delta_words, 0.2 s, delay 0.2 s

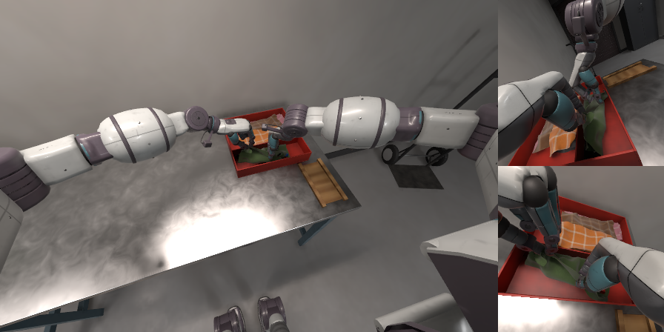R 97 619 505, -16 95 -26, -1 26 97, 0, tips 21 52 154, 25 68 156, 9 56 79. L -3 564 513, 35 94 4, -85 34 -41, 0, tips 20 -49 152, 25 -67 154, 9 -56 79. Base. Head -14 54. Camera 673, 0 81 58, 100 0 0

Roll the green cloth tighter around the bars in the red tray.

R right 1 up 5 near 1 tipaway 1 ccw 1 open 1t505535484i506465483m500500500 L right 0t504471488i506529486m500501500 B500500500 E501500
